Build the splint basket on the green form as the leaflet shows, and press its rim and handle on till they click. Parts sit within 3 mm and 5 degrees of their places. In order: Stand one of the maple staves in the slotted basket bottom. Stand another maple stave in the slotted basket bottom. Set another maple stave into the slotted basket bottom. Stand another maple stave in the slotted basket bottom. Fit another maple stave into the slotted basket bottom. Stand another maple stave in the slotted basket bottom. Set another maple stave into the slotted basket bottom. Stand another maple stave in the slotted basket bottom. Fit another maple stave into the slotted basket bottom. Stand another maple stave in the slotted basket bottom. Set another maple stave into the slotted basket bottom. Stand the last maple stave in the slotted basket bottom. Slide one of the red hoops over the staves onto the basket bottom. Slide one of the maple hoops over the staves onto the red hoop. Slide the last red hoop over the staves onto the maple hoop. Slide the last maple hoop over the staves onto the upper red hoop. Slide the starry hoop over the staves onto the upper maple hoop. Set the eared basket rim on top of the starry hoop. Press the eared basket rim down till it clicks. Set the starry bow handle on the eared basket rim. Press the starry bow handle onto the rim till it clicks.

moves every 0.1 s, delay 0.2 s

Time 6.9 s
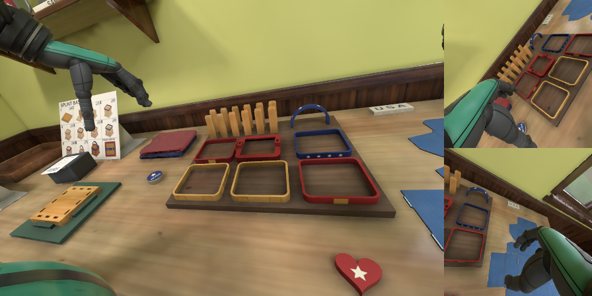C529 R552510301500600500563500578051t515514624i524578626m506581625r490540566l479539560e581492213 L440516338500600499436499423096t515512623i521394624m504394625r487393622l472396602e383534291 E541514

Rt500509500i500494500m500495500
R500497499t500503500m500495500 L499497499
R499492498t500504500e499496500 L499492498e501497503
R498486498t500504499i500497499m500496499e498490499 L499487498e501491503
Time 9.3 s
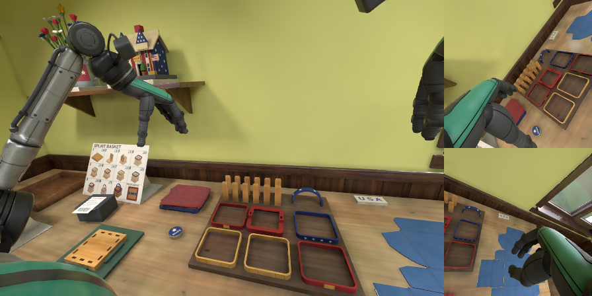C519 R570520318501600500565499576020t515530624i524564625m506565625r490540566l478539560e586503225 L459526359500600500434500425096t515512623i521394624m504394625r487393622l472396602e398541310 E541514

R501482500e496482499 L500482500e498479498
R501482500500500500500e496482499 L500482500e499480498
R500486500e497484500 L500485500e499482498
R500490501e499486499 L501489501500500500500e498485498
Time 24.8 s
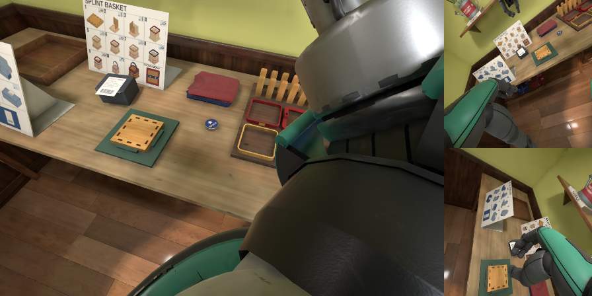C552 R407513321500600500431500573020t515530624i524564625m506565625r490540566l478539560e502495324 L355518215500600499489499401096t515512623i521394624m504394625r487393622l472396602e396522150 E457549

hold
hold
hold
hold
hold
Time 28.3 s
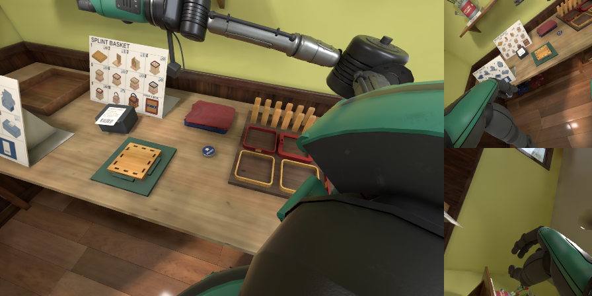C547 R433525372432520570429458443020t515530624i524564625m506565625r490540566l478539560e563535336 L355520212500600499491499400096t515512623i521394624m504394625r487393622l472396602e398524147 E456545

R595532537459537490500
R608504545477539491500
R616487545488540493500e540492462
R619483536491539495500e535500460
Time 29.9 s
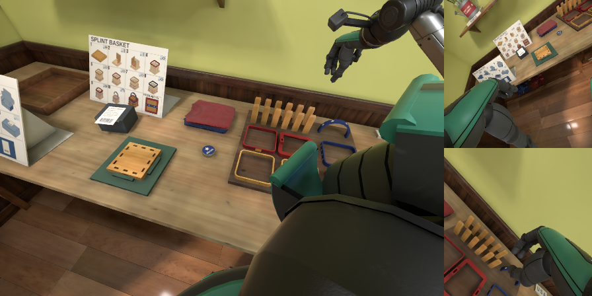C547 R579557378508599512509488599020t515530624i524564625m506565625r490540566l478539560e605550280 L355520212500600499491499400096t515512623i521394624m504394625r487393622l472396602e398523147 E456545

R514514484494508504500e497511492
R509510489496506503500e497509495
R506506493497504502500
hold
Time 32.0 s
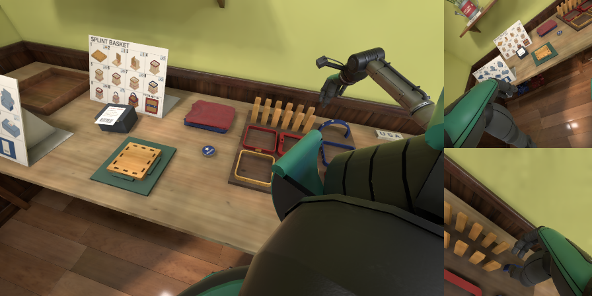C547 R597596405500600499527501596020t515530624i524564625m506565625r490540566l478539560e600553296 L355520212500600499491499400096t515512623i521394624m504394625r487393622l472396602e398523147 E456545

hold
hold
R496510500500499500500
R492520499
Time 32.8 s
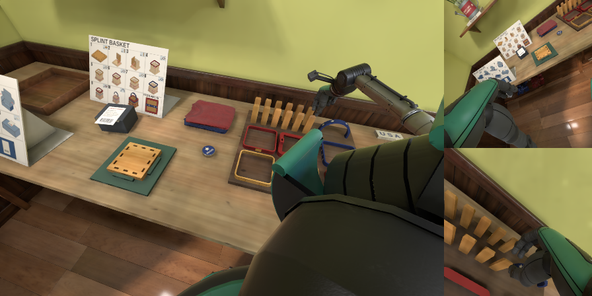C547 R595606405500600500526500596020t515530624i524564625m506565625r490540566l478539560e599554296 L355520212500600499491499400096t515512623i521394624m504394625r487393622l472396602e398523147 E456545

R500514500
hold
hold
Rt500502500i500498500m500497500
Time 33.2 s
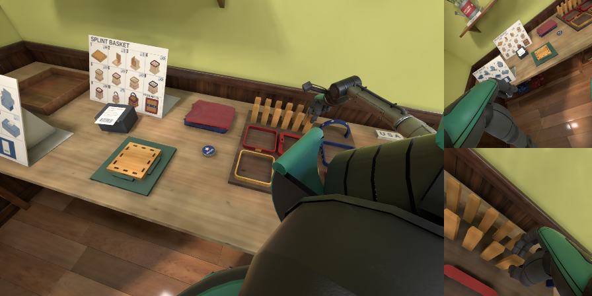C547 R594614405500600500526500596020t515530624i524564625m506565625r490540566l478539560e599556297 L355520212500600499491499400096t515512623i521394624m504394625r487393622l472396602e398523147 E456545

Rt500504500i500496500m500495500
Rt500504500i500495500m500495500
Rt500504500i500495500m500495500
Rt500504500i500495500m500495500
Rt500504500i500495500m500495500
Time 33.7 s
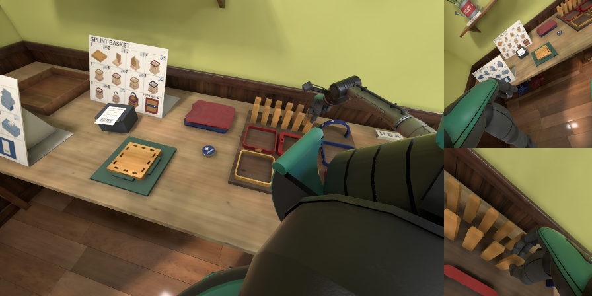C547 R594614405500600500526500596013t515533624i524561625m506560625r490540566l478539560e599556297 L355520212500600499491499400096t515512623i521394624m504394625r487393622l472396602e398523147 E456545

Rt500504500i500495500m500495500
Rt500501500i500499500m500499500
Rt501508498i499497499m500497498r500500499l500500499
Rt501515494i498495497m500495496r500500497l501500497
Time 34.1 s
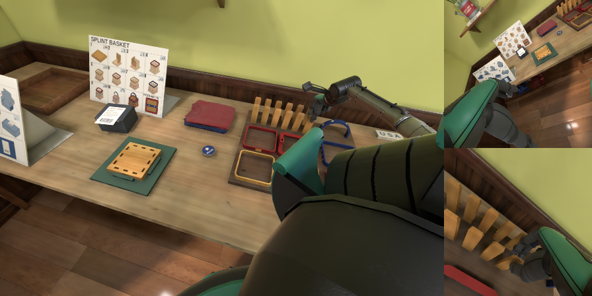C547 R594614405500600500526500596005t515535625i524556626m506555626r490540566l478539560e599556297 L355520212500600499491499400096t515512623i521394624m504394625r487393622l472396602e398523147 E456545

R500499500t502518493i498492496m500492495
R500491500t502516494r500500497l501501497
R500481498t501516494i499491497m499491496r500500497
R498470492r500500497l500500498e504500491
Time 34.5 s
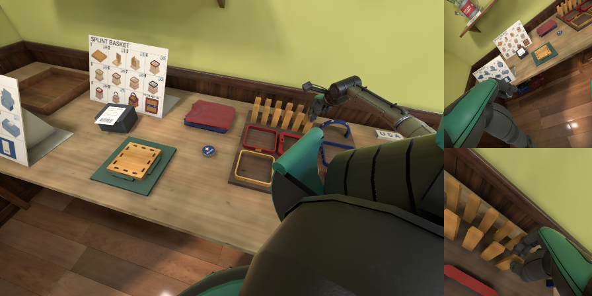C547 R594614405500600500526500596003t515537624i523556625m507555625r490540564l479539557e599556297 L355520212500600499491499400096t515512623i521394624m504394625r487393622l472396602e398523147 E456545

R494464485r500500497l500500498e505502486
R481469479e505503484
R466479476r500501497l500501498e505501485
R454490480e502501493
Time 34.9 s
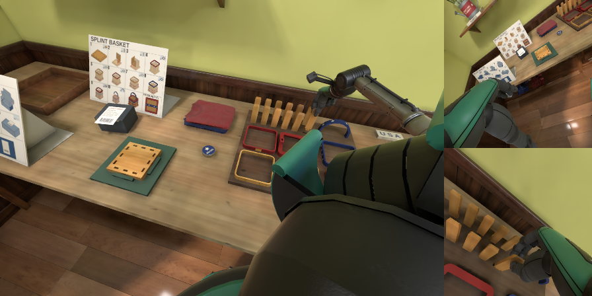C547 R593603402500600500526500596003t515537624i524555625m507555625r490540560l479540555e600555293 L355520212500600499491499400096t515512623i521394624m504394625r487393622l472396602e398523147 E456545

R447496487e499499504
R444499491t502516494r499501498l500501498e497498511
R443500491
R444500490
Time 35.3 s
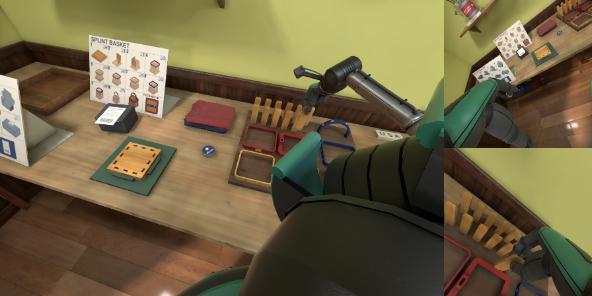C547 R576597394500600501527499596003t515537624i524555625m507555625r490541558l479541553e601556290 L355520212500600499491499400096t515512623i521394624m504394625r487393622l472396602e398523148 E456545

R444500490r500502499
R444499490
R445498491
R446499491500500500500e486470535
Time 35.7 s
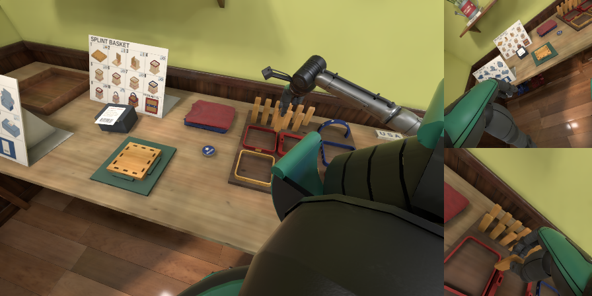C547 R552598390500600500527500596003t515537624i524555625m507555625r490542556l478542551e599552298 L355520212500600499491499400096t515512623i521394624m504394625r487393622l472396602e398523147 E456545

R445499491e482464538
R443500490500500501500
R444499490
R445498491
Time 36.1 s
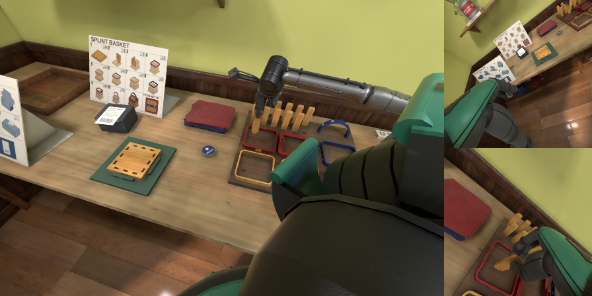C547 R529597386501600500527500596003t515537624i524555625m507555625r490543556l478542551e593541312 L355520212500600499491499400096t515512623i521394624m504394625r487393622l472396602e398523147 E456545

R445499491
R445500490
R444499490
R445499491
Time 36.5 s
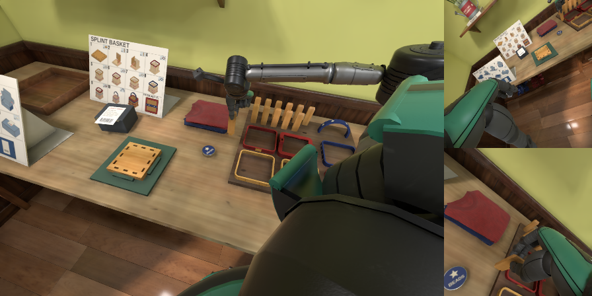C547 R506597381500600500527500596003t515537624i524555625m507555625r490543556l478542551e579532327 L355520212500600499491499400096t515512623i521394624m504394625r487393622l472396602e398523147 E456545

R444499491
R445499490500501501500
R445499490
R445499490e445494507
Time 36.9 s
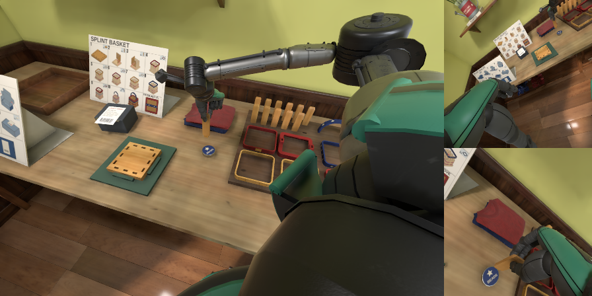C547 R482597377500600500527500596003t515537624i524555625m507555625r490543556l478542551e558527338 L355520212500600499491499400096t515512623i521394624m504394625r487393622l472396602e398523147 E456545

R445499491
R445498491
R445500490
R444499490
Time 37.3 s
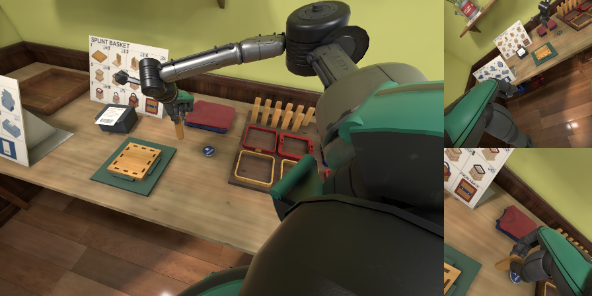C547 R459598373499600500528500596003t515537624i524555625m507555625r490543556l478542551e535525341 L355520212500600499491499400096t515512623i521394624m504394625r487393622l472396602e398524147 E456545

R445499491e446505487
R447500493e447503482
R451501497e451509480
R461504506e460511480
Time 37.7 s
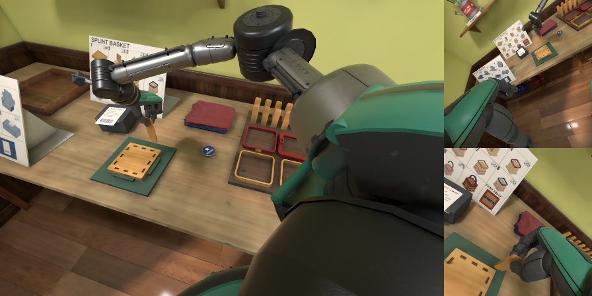C547 R436597369500600499528501596003t515537624i524555625m507555625r490543556l478542551e512527338 L355520212500600499491499400096t515512623i521394624m504394625r487393622l472396602e398523147 E456545

R474510515
R485511519
R493514517
R498510511
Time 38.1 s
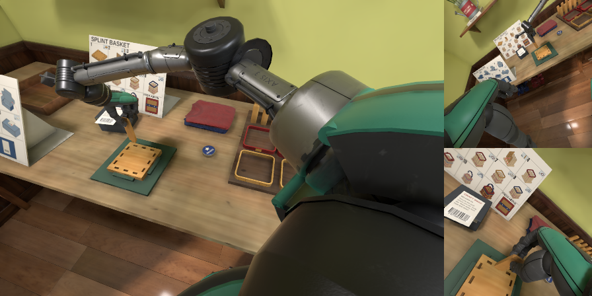C547 R419599371500600499528501596003t515537624i524555625m507555625r490543556l478542551e495531330 L355520212500600499491499400096t515512623i521394624m504394625r487393622l472396602e398523147 E456545

R500503505501500500500
hold
hold
hold
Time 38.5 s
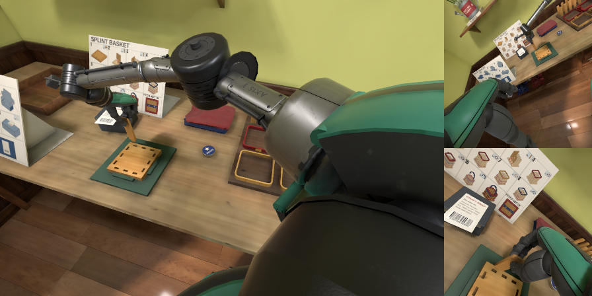C547 R417604375499600499528501596003t515537624i524555625m507555625r490543556l478542551e490535327 L355520212500600499491499400096t515512623i521394624m504394625r487393622l472396602e398523147 E456545

R500500500
R500501499
R500503498501500500500
R500505498
R500505498501499500500
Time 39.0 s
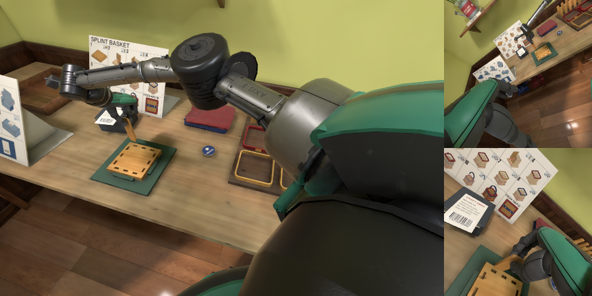C547 R417604375500600500528500596003t515537624i524555625m507555625r490543556l478542551e490535327 L355520212500600499491499400096t515512623i521394624m504394625r487393622l472396602e398523147 E456545

R500505498
R500505498
R500505497500499500500
R500505497
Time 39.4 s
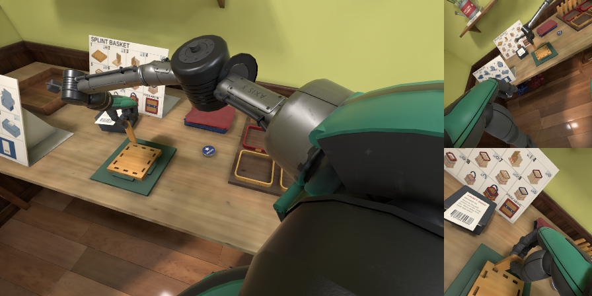C547 R417606374500600501527499596003t515537624i524555625m507555625r490543556l478542551e490536327 L355520212500600499491499400096t515512623i521394624m504394625r487393622l472396602e398523147 E456545

R500505498
R500505499501500500500
R500506500
R500506500
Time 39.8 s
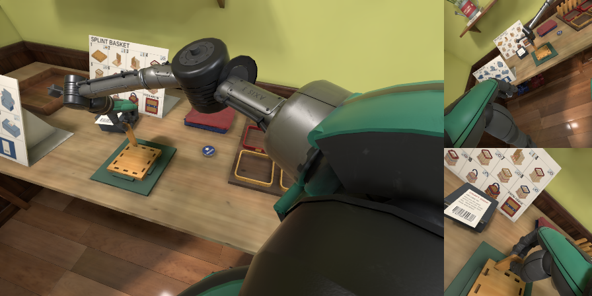C547 R417608373500600501526499597003t515537624i524555625m507555625r490543556l478542551e490537327 L355520212500600499491499400096t515512623i521394624m504394625r487393622l472396602e398523147 E456545

R500505500
R500505500t503516494i497491497m499492497
R500504500
hold
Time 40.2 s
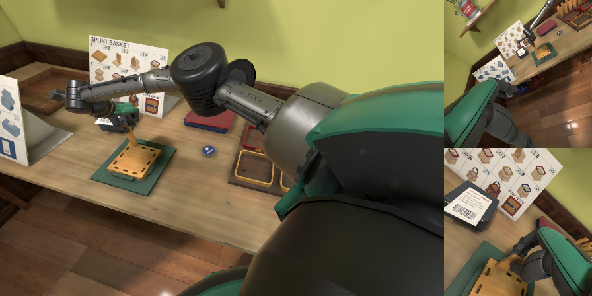C547 R417611373500600502526498596003t515537624i524555625m507555625r490543556l478542551e490539326 L355520212500600499491499400096t515512623i521394624m504394625r487393622l472396602e398523147 E456545

hold
Rt502512496i499493497m500494497
Rt501503499i500498499m500498499
Rt500499500i500501500m500501500
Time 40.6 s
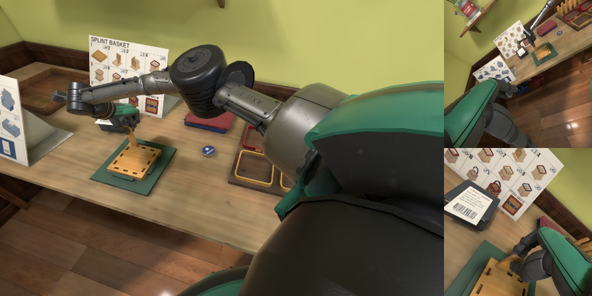C547 R416612373500600502526498596003t516537624i523555626m506555625r490543556l478542551e490539326 L355520212500600499491499400096t515512623i521394624m504394625r487393622l472396602e398523147 E456545

Rt500499500i500502500m500502500
Rt500499500i500502500m500502500
Rt500498500i500502500m500503500
Rt500495500i500505500m500506500r500499502l500499501
Rt500496500r500498504l500499504
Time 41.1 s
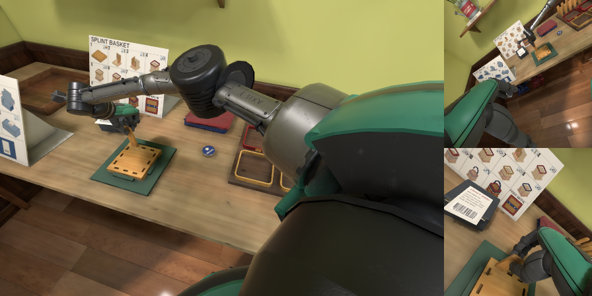C547 R416612373500600502526498596007t516535624i523558626m506557626r490543556l478542551e490539326 L355520212500600499491499400096t515512623i521394624m504394625r487393622l472396602e398523147 E456545

Rt500498500m500503500r500497505l500499503
Rr500499506l501499505
R501497500t500498500i500502500m500502500l500500503
R501487500r500500504l500500503
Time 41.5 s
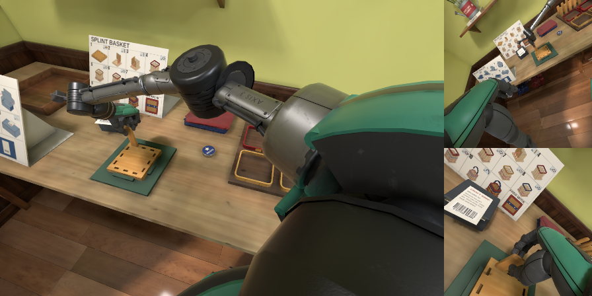C547 R416612373500600502526498596016t515531624i523562626m506562626r490541560l478541554e490539326 L355520212500600499491499400096t515512623i521394624m504394625r487393622l472396602e398523147 E456545

R503476500
R513467503r500500502e517477514
R526468506l501500501
R541480509499500499500r500500501
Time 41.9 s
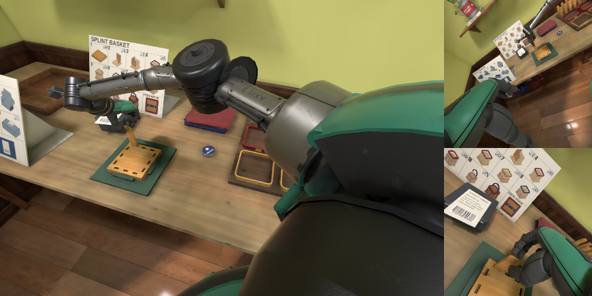C547 R417607373500600502526498597020t515529624i523564626m506564626r490540565l478540558e492537327 L355520212500600499491499400096t515512623i521394624m504394625r487393622l472396602e398523147 E456545

R551493510
R555500512499500500500l500499501e553490520
R555501512e553491515
R555501511e551495511
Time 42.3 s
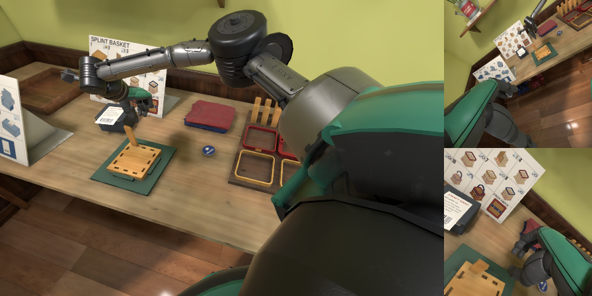C547 R432598376500600502526498597020t515529624i523564626m506564626r490540566l479540559e508528337 L355520212500600499491499400096t515512623i521394624m504394625r487393622l472396602e398523147 E456545

R555501510e550497507
R555502510e551498503
R554500511
R554501512
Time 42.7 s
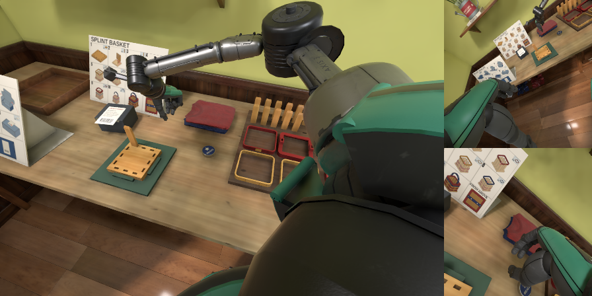C547 R455598381500600502526498597020t515529624i523564626m506564626r490540566l478539559e530526341 L355520212500600499491499400096t515512623i521394624m504394625r487393622l472396602e398523147 E456545

R554501512
R554501511499501499500
R554500511
R554500511
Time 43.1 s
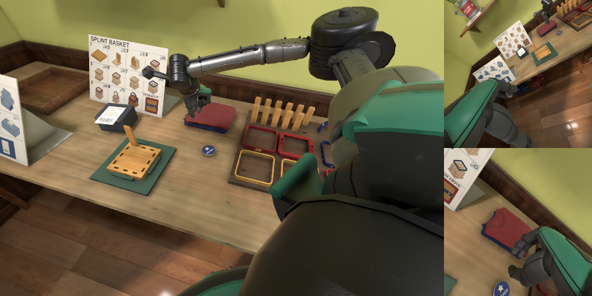C547 R478599386500600502526498597020t515529624i523564626m506564626r490540566l478539559e552527340 L355520212500600499491499400096t515512623i521394624m504394625r487393622l472396602e398523147 E456545

R555501511
R555501511
R554501511
R554501511
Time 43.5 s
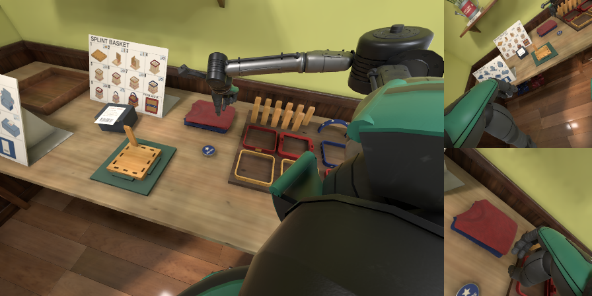C547 R501599391500600501527499596020t515529624i523564626m506564626r490540566l478539559e571531332 L355520212500600499491499400096t515512623i521394624m504394625r487393622l472396602e398523147 E456545

R554501511499500500500
R554501511
R554500511e524512472
R555501511e521515473
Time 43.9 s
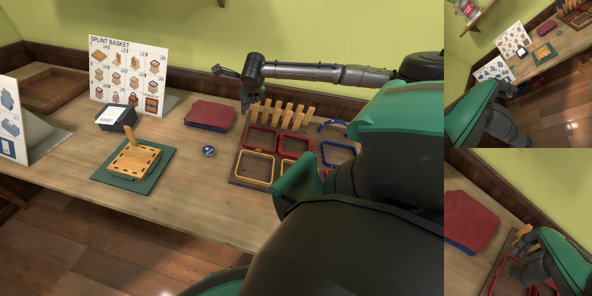C547 R523599395500600501527499596020t515529624i523564626m506564626r490540566l478539559e586535321 L355520212500600499491499400096t515512623i521394624m504394625r487393622l472396602e398523147 E456545

R554501511
R554502511
R554500511
R554500511
